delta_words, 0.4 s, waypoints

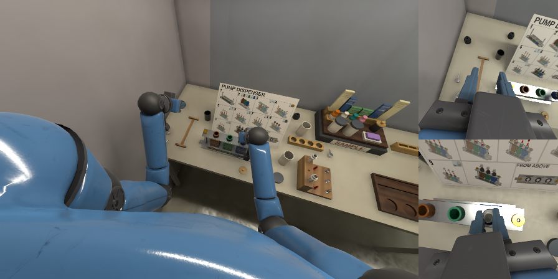R 182 695 434, 1 87 50, 100 1 -5, 19. L -141 531 515, 19 71 68, 96 0 -27, 38. Base. Head 18 58. Camera 1653, 0 85 53, 100 0 0

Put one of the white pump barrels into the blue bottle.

R right 0 ccw 1 open 14 L right 0 B500500500 E499500
